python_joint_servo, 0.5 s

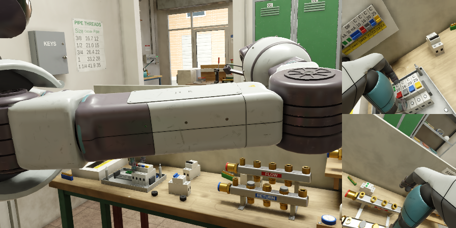R joints 113 58 -83 97 69 -71 41, 810 -331 1184, 0 -1 -100, 100 0 0, 119, tips 21 -14 152, 30 130 154, 6 130 155. L joints 110 52 -107 113 45 -68 87, 720 208 963, 1 -1 -100, -98 -21 0, 23, tips 21 -27 153, 22 -86 154, 9 -55 78. Torso joints 502. Base. Camera -168 -745 1421, 75 64 -19, 64 -77 -5
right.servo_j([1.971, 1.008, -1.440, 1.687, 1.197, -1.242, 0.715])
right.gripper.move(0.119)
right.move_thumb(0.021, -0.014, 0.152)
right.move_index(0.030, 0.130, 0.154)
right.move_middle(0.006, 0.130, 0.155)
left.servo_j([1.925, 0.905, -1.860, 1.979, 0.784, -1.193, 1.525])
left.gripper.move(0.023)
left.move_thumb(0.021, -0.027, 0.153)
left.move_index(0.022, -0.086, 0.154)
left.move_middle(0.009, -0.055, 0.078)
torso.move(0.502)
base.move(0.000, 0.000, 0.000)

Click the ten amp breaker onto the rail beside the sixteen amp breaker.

right.servo_j([1.968, 1.002, -1.442, 1.677, 1.197, -1.239, 0.712])
left.servo_j([1.905, 0.895, -1.878, 1.958, 0.764, -1.171, 1.538])
left.gripper.move(0.008)
left.move_thumb(0.023, -0.049, 0.147)
left.move_index(0.026, -0.063, 0.148)
left.move_middle(0.009, -0.055, 0.079)
